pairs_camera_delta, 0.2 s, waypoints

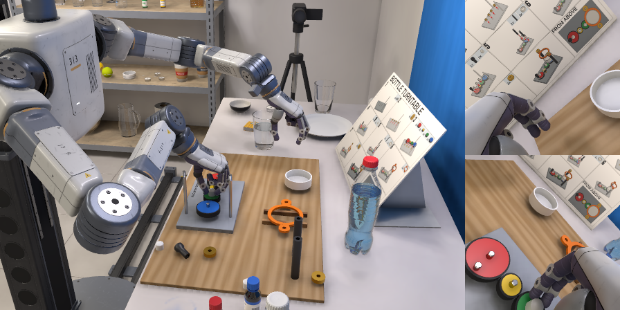R -52 86 1178, 1 89 46, 99 -8 15, 12, tips 15 32 124, 24 59 126, 7 58 126, -10 40 65, -21 39 59. L 163 -51 1363, 0 89 46, -97 -11 22, 50, tips 15 -14 124, 24 -80 125, 7 -80 126, -10 -40 66, -21 -39 60. Camera 689, 0 -89 -46

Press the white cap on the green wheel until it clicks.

R: position x=+0 y=-2 z=-1 rotation rx=+0.0 ry=+0.9 rz=+0.3 grip=-12 thumb thumb_x=+1 thumb_y=+8 thumb_z=-2 index index_x=-1 index_y=-6 index_z=-1 middle middle_x=+0 middle_y=-3 middle_z=-1 ring ring_x=+0 ring_y=+0 ring_z=-2 little little_x=+1 little_y=+1 little_z=-3 | L: position x=+0 y=-1 z=-1 rotation rx=-0.8 ry=-0.1 rz=-0.2 grip=+1 thumb thumb_x=+0 thumb_y=+1 thumb_z=+0 index index_x=+0 index_y=-1 index_z=+0 middle middle_x=+0 middle_y=-1 middle_z=+0 ring ring_x=+0 ring_y=+0 ring_z=-1 little little_x=+0 little_y=+0 little_z=+0
